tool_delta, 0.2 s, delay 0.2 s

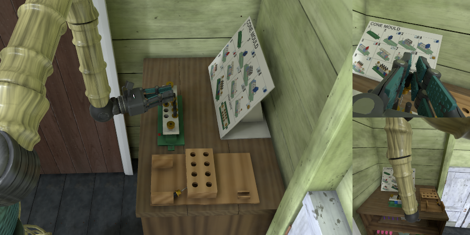R -29 850 882, 96 -6 28, 28 9 -95, 11. Base. Camera 1852, 0 74 67, 100 0 0

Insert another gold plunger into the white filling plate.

R466484483528505493490 B500500500
